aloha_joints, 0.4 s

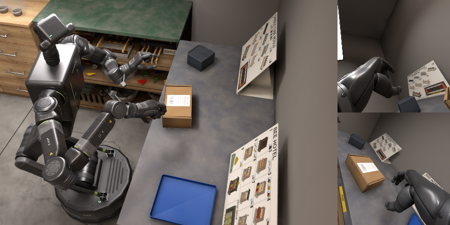R joints 95 70 -73 126 71 -54 35, 469 -198 188, 31 17 -94, 82 45 35, 60, tips 15 9 124, 24 84 125, 6 84 125, -10 40 66, -22 39 60. L joints 25 39 -51 138 112 78 -105, 450 195 168, 95 23 -21, -19 -12 -98, 29, tips 15 -17 125, 15 -77 126, 6 -43 74, -10 -41 66, -22 -39 60. Torso joints 268. Base. Camera 573 -1115 1250, -3 66 -75, 100 3 -2
[0.430, 0.685, -0.893, 2.403, 1.962, 1.368, -1.827, 0.30, 0.015, -0.017, 0.125, 0.015, -0.077, 0.126, 0.006, -0.043, 0.074, -0.010, -0.041, 0.066, -0.022, -0.039, 0.060, 1.652, 1.223, -1.269, 2.199, 1.245, -0.951, 0.610, 0.62, 0.015, 0.009, 0.124, 0.024, 0.084, 0.125, 0.006, 0.084, 0.125, -0.010, 0.040, 0.066, -0.022, 0.039, 0.060, 0.268, 0.000, 0.000, 0.000]

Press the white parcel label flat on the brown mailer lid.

[0.430, 0.684, -0.894, 2.404, 1.962, 1.369, -1.828, 0.30, 0.015, -0.017, 0.125, 0.015, -0.076, 0.126, 0.006, -0.043, 0.074, -0.010, -0.041, 0.066, -0.021, -0.039, 0.059, 1.654, 1.220, -1.269, 2.195, 1.247, -0.960, 0.607, 0.62, 0.015, 0.009, 0.124, 0.024, 0.084, 0.125, 0.006, 0.084, 0.125, -0.010, 0.040, 0.066, -0.021, 0.039, 0.060, 0.268, 0.000, 0.000, 0.000]
